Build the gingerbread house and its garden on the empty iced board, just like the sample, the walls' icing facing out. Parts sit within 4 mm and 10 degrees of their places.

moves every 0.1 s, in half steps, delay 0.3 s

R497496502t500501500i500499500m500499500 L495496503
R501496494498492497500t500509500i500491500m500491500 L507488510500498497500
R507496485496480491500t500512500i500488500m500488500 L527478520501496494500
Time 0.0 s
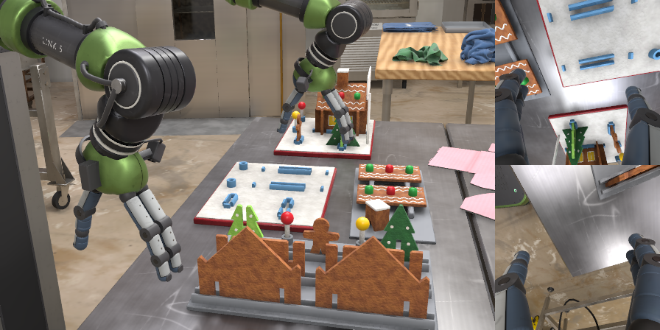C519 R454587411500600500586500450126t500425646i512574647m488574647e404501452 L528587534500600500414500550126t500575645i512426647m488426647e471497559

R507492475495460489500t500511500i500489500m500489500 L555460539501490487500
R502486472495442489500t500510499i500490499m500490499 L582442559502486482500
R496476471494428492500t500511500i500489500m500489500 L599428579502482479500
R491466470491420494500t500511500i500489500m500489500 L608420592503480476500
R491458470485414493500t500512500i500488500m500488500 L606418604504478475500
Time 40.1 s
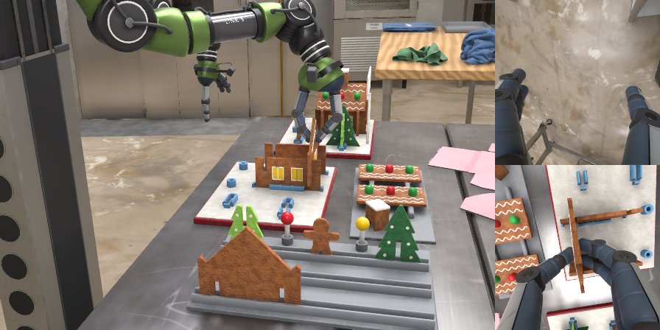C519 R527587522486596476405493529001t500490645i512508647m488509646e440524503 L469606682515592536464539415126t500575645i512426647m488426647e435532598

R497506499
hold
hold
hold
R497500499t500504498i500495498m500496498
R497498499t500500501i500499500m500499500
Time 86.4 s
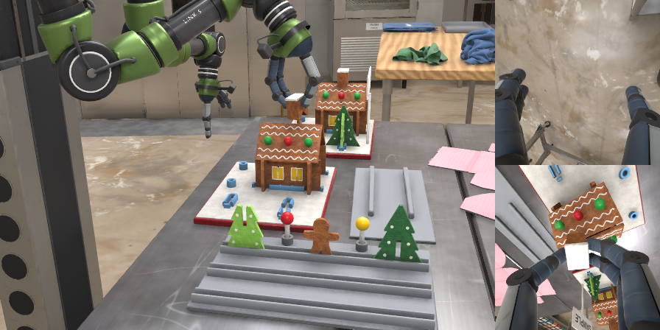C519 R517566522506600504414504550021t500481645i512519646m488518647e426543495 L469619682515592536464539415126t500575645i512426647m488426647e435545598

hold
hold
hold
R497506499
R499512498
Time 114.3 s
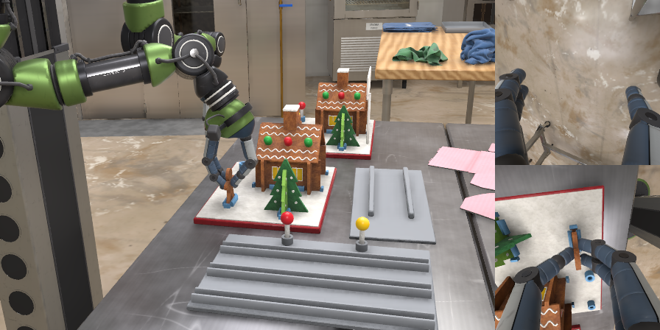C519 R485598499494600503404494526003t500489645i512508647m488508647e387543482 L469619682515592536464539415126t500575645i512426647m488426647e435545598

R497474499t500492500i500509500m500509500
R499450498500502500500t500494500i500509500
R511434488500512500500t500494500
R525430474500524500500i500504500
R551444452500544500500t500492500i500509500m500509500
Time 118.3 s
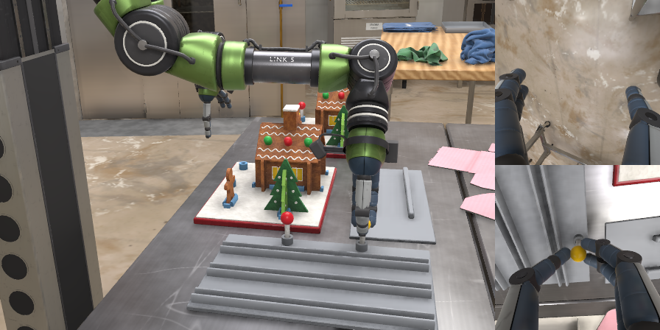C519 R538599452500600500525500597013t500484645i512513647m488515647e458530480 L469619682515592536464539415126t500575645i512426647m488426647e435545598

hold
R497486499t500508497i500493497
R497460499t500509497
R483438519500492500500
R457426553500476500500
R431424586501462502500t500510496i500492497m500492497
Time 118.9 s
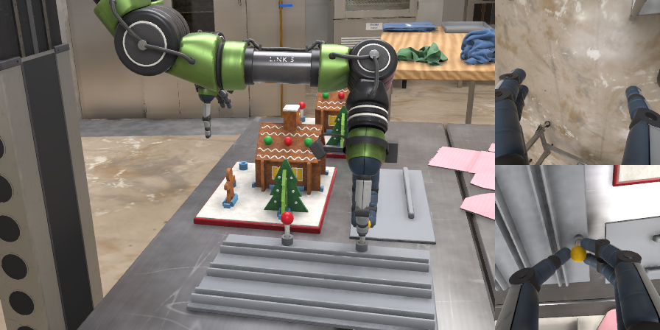C519 R538598452500600500525500597013t500483645i512512647m488514647e457530480 L469619682515592536464539415126t500575645i512426647m488426647e435545598

R418422603501454502500t500511496
R414422609500452500500
R413422609500452500500t500510496i500491497
R412432610501450502500m500491497
R412446610501450502500
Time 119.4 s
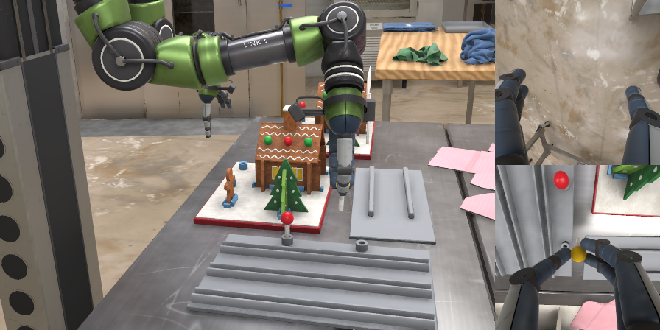C519 R528582466500600500503500600012t500484645i512513647m488514647e440539486 L469619682515592536464539415126t500575645i512426647m488426647e435545598

R410478612503450501500
R410518612503450501500
R410552611503450501500
R412570610501450502500
R414574605501452502500
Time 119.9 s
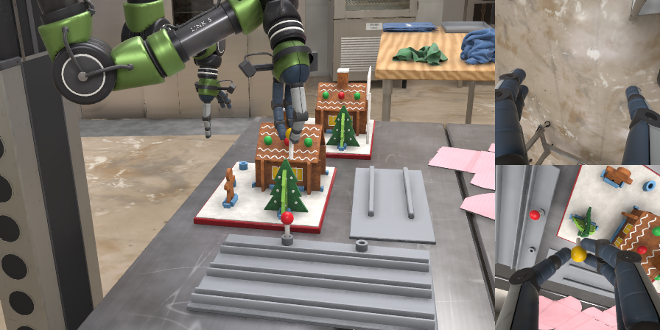C519 R509571489501600500468501595012t500484645i512513647m488514647e421544490 L469619682515592536464539415126t500575645i512426647m488426647e435545598

R419572601502454499500
R429562587502460499500
R446548568502470499500
R464532542503480501500
R482516521
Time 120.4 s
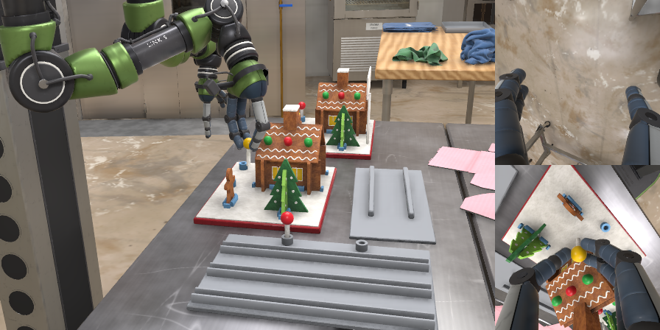C519 R491586512500600499437501578012t500484645i512513647m488514647e404545485 L469619682515592536464539415126t500575645i512426647m488426647e435545598

hold
R496502501
hold
R497500499
R497500499
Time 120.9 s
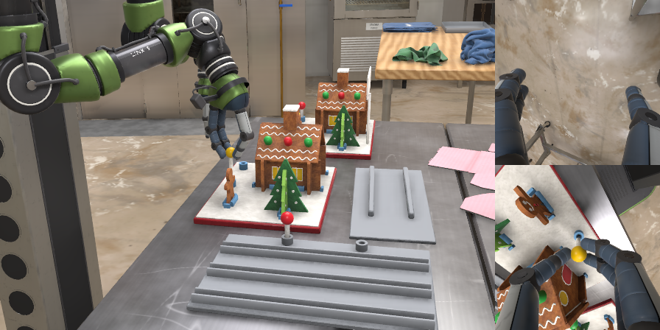C519 R485591519500600500428500570012t500484645i512513647m488514647e402545483 L469619682515592536464539415126t500575645i512426647m488426647e435545598

R497506497503500497500
R495514498505500496500
R495518498505500496500
R497518497503500497500
R497518499
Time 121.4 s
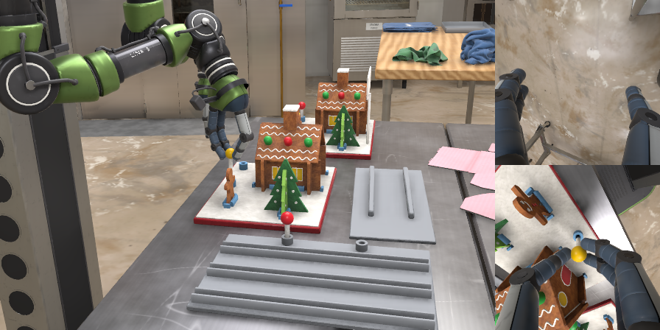C519 R485592519501600501428500570012t500484645i512513647m488514647e401545483 L469619682515592536464539415126t500575645i512426647m488426647e435545598

R497518499
R497518499
R497516499
R499512498
hold
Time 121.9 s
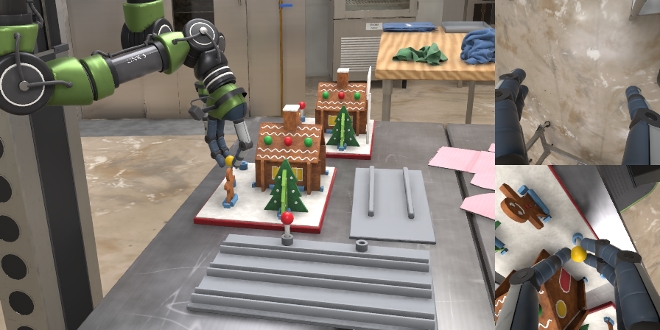C519 R485596519502600503428500570012t500484645i512513647m488514647e399545482 L469619682515592536464539415126t500575645i512426647m488426647e435545598

hold
R497500499
hold
hold
Rt500505498i500495498m500495498
R497498499t500500501i500499500m500499500
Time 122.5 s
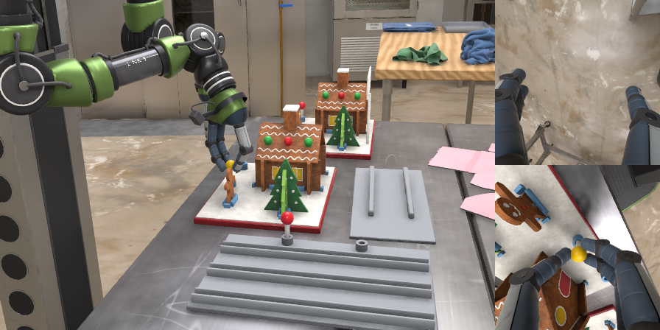C519 R485598519502600503428500570012t500484645i512513647m488514647e399545482 L469619682515592536464539415126t500575645i512426647m488426647e435545598

Rt500499500i500502500m500502500
Rt500498500i500503500m500503500
Rt500497499i500504500m500504500
R499496498t500493500i500510500m500507500
R499474498i500508500
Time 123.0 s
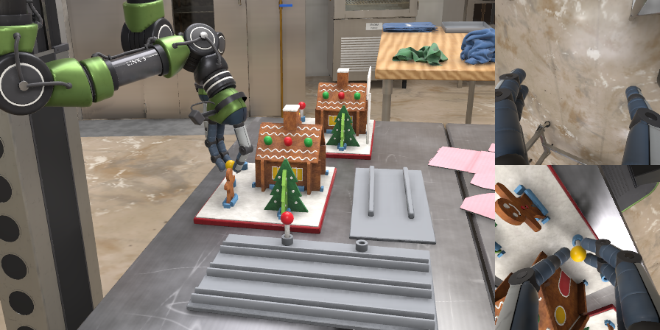C519 R485597519502600503428500570016t500482645i512515647m488516647e399545482 L469619682515592536464539415126t500575645i512426647m488426647e435545598

R502452493t500497501
R514444461t500499500
R528452424t500497500i500504500m500504500
R540466390498500501500t500496500m500504500
R548478371
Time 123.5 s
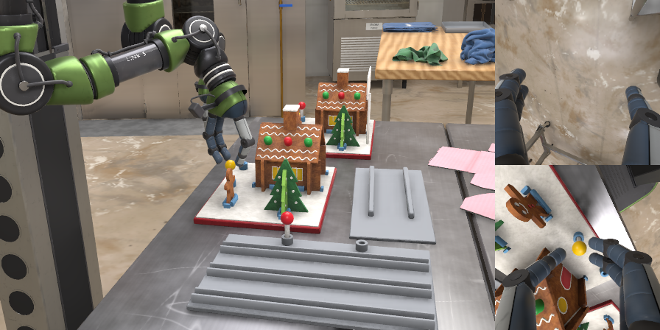C519 R486591518502600503428500570030t500476646i512523647m488523647e399545482 L469619682515592536464539415126t500575645i512426647m488426647e435545598

R551490363496500501500
R552500360
R552508360
R553512362
R552512365496500499500
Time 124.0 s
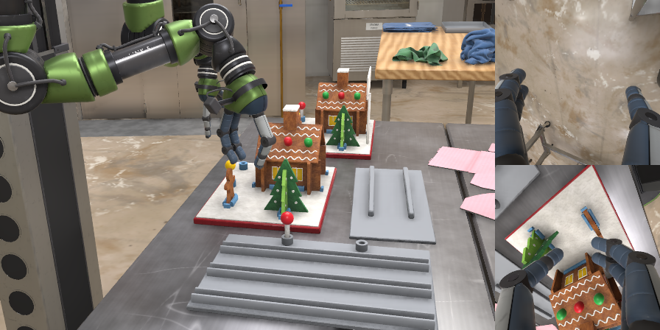C519 R496587492501600502428499570037t500472646i512526647m488527647e400545485 L469619682515592536464539415126t500575645i512426647m488426647e435545598

R548512373
R537510396
R526508425
R514504457
hold
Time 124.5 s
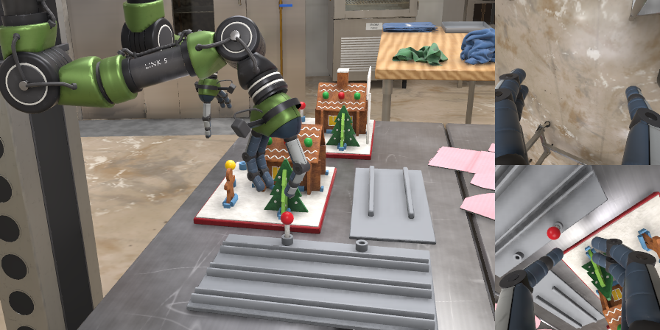C519 R507590465500600501428499570037t500472646i512527647m488527647e409545486 L469619682515592536464539415126t500575645i512426647m488426647e435545598

hold
hold
hold
R500520500t500504500i500495500m500495500
R500540500501502502500t500505500i500494500m500494500
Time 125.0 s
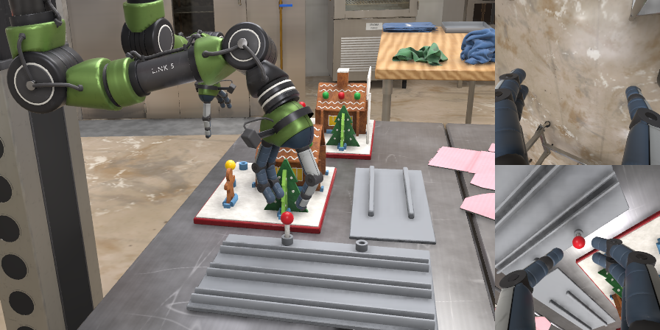C519 R509590459501600500428500570037t500472646i512527647m488527647e412545486 L469619682515592536464539415126t500575645i512426647m488426647e435545598

R498550501t500505500i500494500
R498542501t500505500i500494500m500494500
R498526501t500505500i500494500m500494500
Rt500505500i500494500m500494500
Rt500505500i500494500m500494500
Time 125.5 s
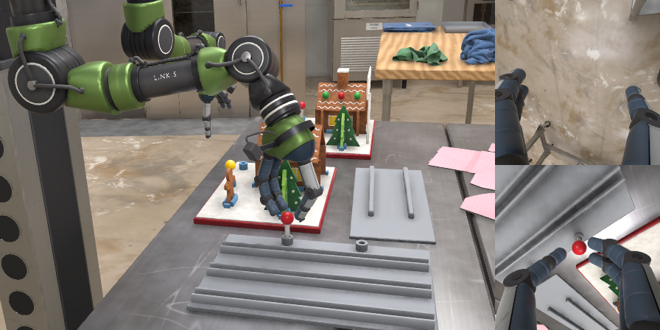C519 R510597459499600501429499570026t500478646i512520647m488521647e412545486 L469619682515592536464539415126t500575645i512426647m488426647e435545598

R497500499t500505500i500494500m500494500
Rt500501500i500498500m500494500
R497500499t500502499i500497499m500498499
Rt500507497i500494497m500496498
Rt500511496i500491497m500494497
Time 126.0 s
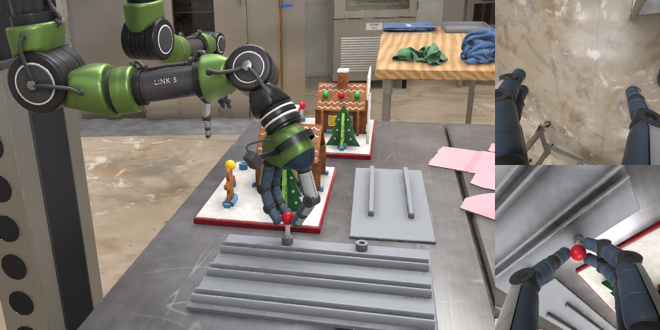C519 R510599459500600500429499570015t500482646i512515648m488514648e412545486 L469619682515592536464539415126t500575645i512426647m488426647e435545598

Rt500509497i500493498m500495498
Ri500493497
Rm500494498
hold
R497484499
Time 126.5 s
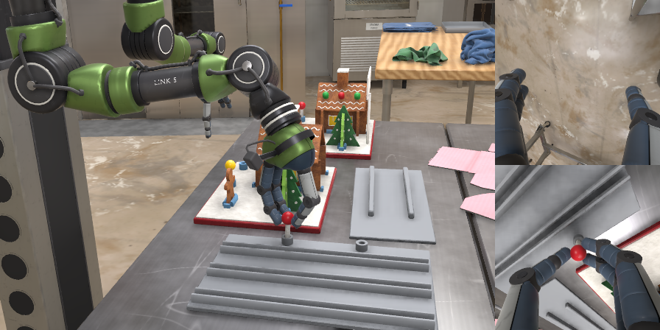C519 R510599459500600500429499570013t500484645i512514647m488513647e412545486 L469619682515592536464539415126t500575645i512426647m488426647e435545598

R497460499
R493438524499490498500
R485426567500476500500
R477426608500462500500
R472430631500454500500t500509497i500492497m500493497
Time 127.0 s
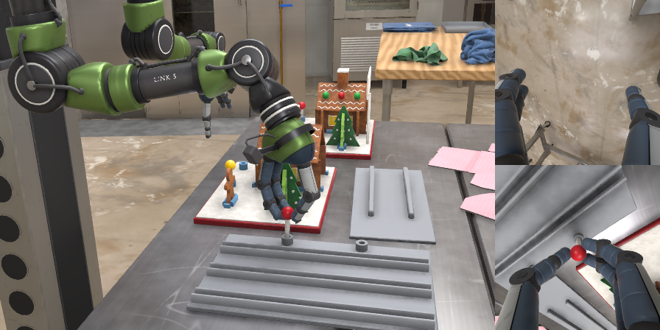C519 R510594460500600500428500569013t500484645i512514647m488513647e412545486 L469619682515592536464539415126t500575645i512426647m488426647e435545598

R469436640500450500500t500510496i500491497
R469444645501448502500t500511496m500492497
R467454647501446502500
R468462649503446501500
R467470652503446501500
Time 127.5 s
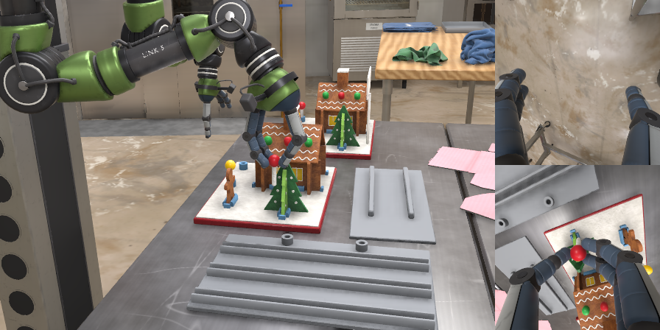C519 R504579486500600499410501543012t500484645i512514647m488513647e405545487 L469619682515592536464539415126t500575645i512426647m488426647e435545598

R467474654503446501500
R467492652503446501500
R469518645503448501500
R470552632503452501500
R476582612503460501500
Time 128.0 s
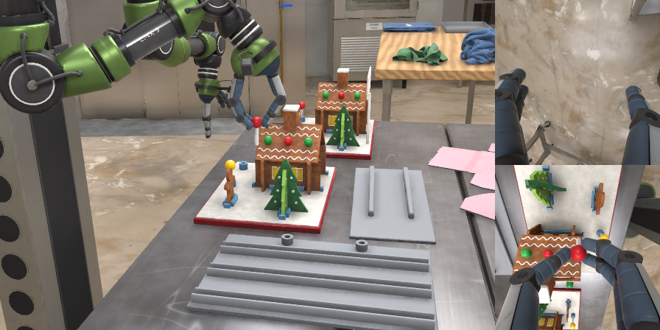C519 R497573519500600499400500504012t500484645i512514647m488513647e405545486 L469619682515592536464539415126t500575645i512426647m488426647e435545598

R480590588502468499500
R484578563504478499500
R488554538504486499500
R492528520
R496512506t500509497m500493497
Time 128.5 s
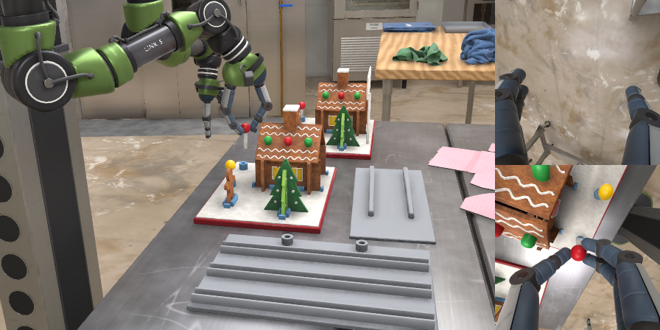C519 R492587542500600499403500476012t500484645i512514647m488513647e407545487 L469619682515592536464539415126t500575645i512426647m488426647e435545598

Rt500507498i500493498m500494498
hold
hold
hold
hold
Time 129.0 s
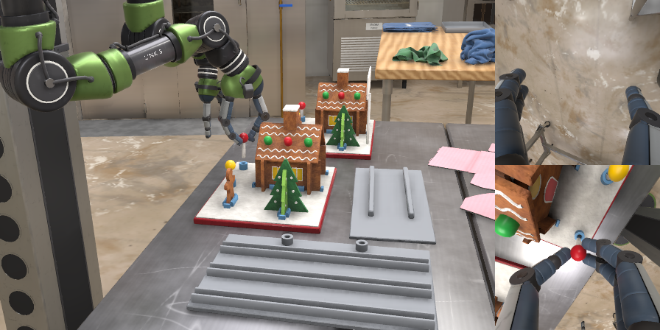C519 R492591544500600500404500473013t500484645i512514647m488513647e407545487 L469619682515592536464539415126t500575645i512426647m488426647e435545598

hold
R499498496
hold
hold
R497498499
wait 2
R496506499499498498500
R495512498499496496500
R495518498
R495518498
R497518499
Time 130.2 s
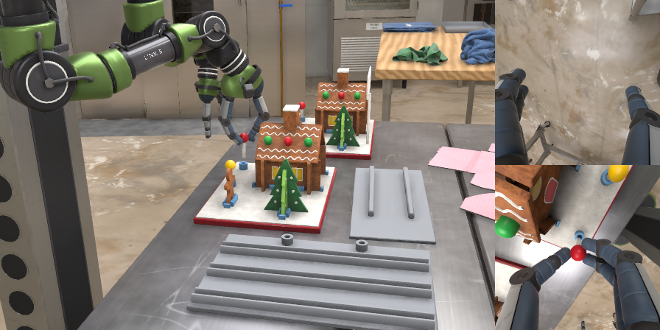C519 R492591544500600500404500473013t500483645i512514647m488513647e406545486 L469619682515592536464539415126t500575645i512426647m488426647e435545598

R497518499
R497516499
R497516499
hold
R497506499
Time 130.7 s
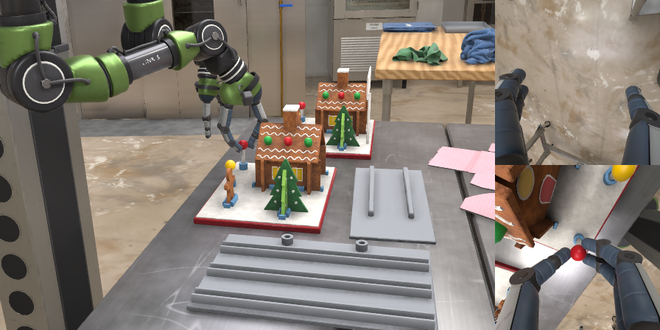C519 R491596544501600499404501472013t500483645i512514647m488513647e406545486 L469619682515592536464539415126t500575645i512426647m488426647e435545598

hold
hold
hold
Rt500504499i500496499m500497499
R499498498t500499500i500499500m500499500
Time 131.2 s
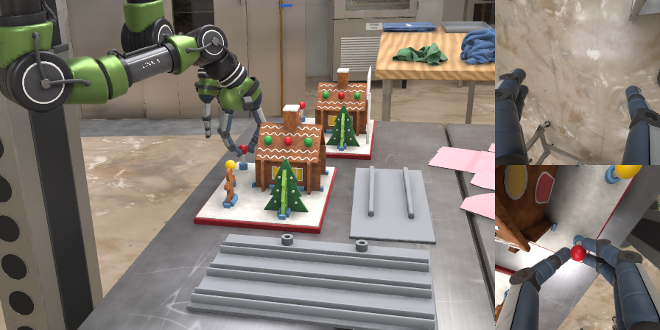C519 R491597544501600500404501472013t500483645i512514647m488513647e405545486 L469619682515592536464539415126t500575645i512426647m488426647e435545598

Rt500498500i500502500m500502500
Rt500497500i500503500m500503500
R497498499t500497500i500504500m500504500
R497494499t500494500i500509500m500509500
R497470499t500496500i500507500m500507500
R495444493500502500500i500505499
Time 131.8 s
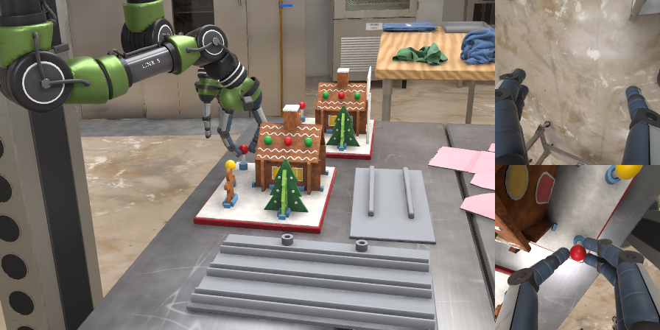C519 R491597544501600500404501472019t500480646i512517647m488516647e406545486 L469619682515592536464539415126t500575645i512426647m488426647e435545598

R490420465500516500500
R479414429500532500500t500497500i500503500m500504500
R468422391500550500500t500493500i500507500m500508500
R459438366500560500500m500507500
R456458352499566503500
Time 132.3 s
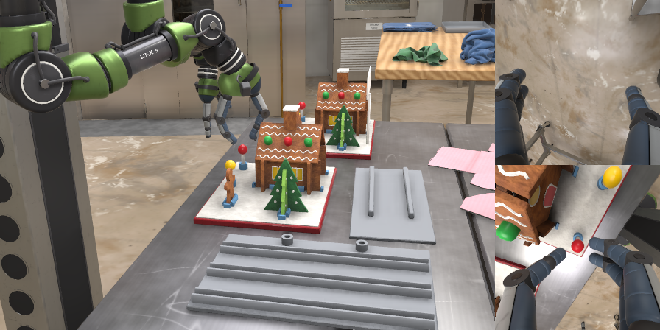C519 R490586539502600500402501479031t500476646i512524647m488523647e404545485 L469619682515592536464539415126t500575645i512426647m488426647e435545598

R454474347499570503500
R455486344498572501500
R453490343498572501500
R455490342498572501500
R455490342498572501500
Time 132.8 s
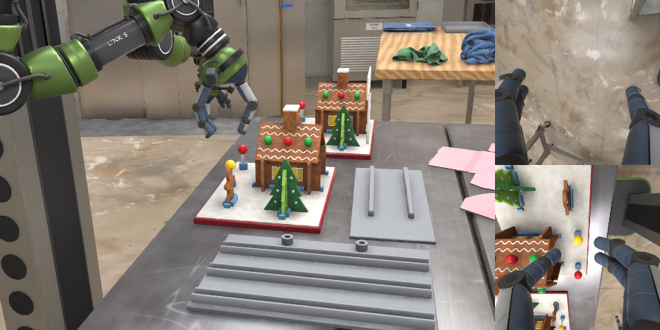C519 R482577509501600500404500526044t500469646i512530647m488530647e389543479 L469619682515592536464539415126t500575645i512426647m488426647e435545598

R455490342498572501500
R453490343498572501500
R455490350498568501500
R458492364498562501500
R468494392496550501500
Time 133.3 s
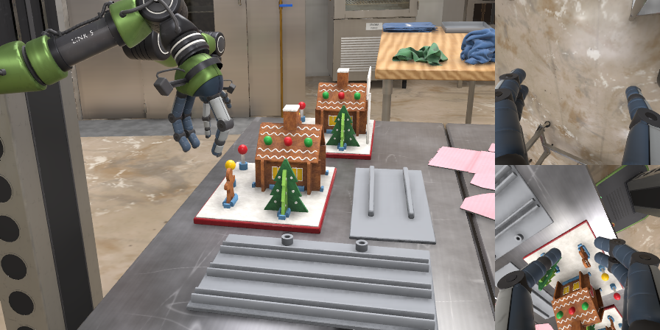C519 R473574476500600501430500572044t500469646i512530647m488530647e377540486 L469619682515592536464539415126t500575645i512426647m488426647e435545598

R476496421496536501500
R486498454
R492500477498508501500
hold
hold
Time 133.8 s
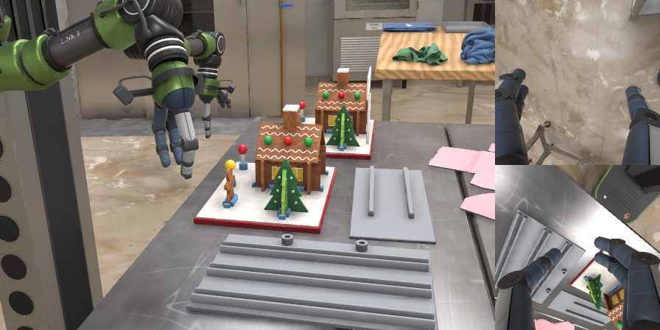C519 R467573454500600500458500591044t500469646i512530647m488530647e381541495 L469619682515592536464539415126t500575645i512426647m488426647e435545598

hold
hold
hold
R500500500
hold
